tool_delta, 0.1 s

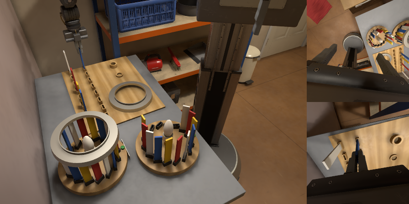R -397 617 1068, 0 100 0, 89 0 46, 5. L 288 213 460, 0 100 0, -99 0 14, 110. Base. Camera 759, 0 68 73, 100 0 0

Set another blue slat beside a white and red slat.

R500500490500500500495 L500500500 B500500500
